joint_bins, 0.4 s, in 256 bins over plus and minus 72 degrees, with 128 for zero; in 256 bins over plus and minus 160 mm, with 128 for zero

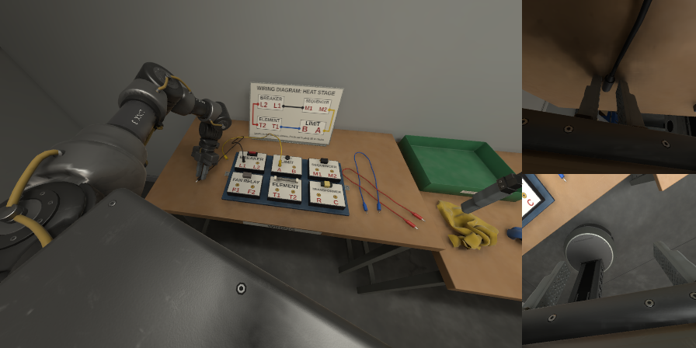R joints -40 139 57 122 -73 32 164, 436 -303 340, 0 0 -100, 0 -100 0, 110. L joints 90 38 -140 71 -75 31 -70, 402 490 18, -57 5 -82, -9 -100 0, 21. Torso joints 801. Base. Head 28 53. Camera 116 35 639, 54 29 -79, 47 -88 0

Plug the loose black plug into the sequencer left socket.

128 128 128 128 128 128 128 255 128 128 128 127 128 128 128 0 128 128 128 128 128 128
